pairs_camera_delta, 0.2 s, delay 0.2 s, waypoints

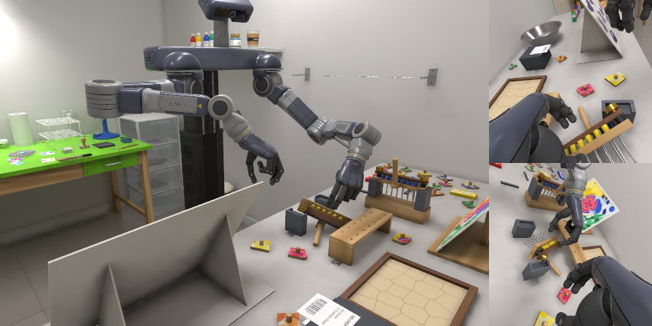R 54 46 911, 1 95 30, 99 2 -10, 36, tips 15 21 124, 24 72 125, 6 72 125, -10 40 66, -21 39 60. L 273 116 982, -30 87 40, 31 -30 90, 46, tips 15 -16 124, 24 -77 125, 6 -77 125, -10 -40 66, -22 -39 60. Base. Camera 509, -1 -96 -29

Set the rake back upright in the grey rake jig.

R: position x=+1 y=+0 z=+0 grip=+1 thumb thumb_x=+0 thumb_y=+0 thumb_z=+0 index index_x=+0 index_y=-1 index_z=+0 middle middle_x=+0 middle_y=+1 middle_z=+0 ring ring_x=+0 ring_y=+0 ring_z=+0 little little_x=+0 little_y=+0 little_z=+0 | L: position x=-4 y=+12 z=+6 grip=-1 thumb thumb_x=+0 thumb_y=+0 thumb_z=+0 index index_x=+0 index_y=+0 index_z=+0 middle middle_x=+0 middle_y=+0 middle_z=+0 ring ring_x=+0 ring_y=+0 ring_z=+0 little little_x=+0 little_y=+0 little_z=+0 | base forward=+0 left=+0 turn_left=+0.1
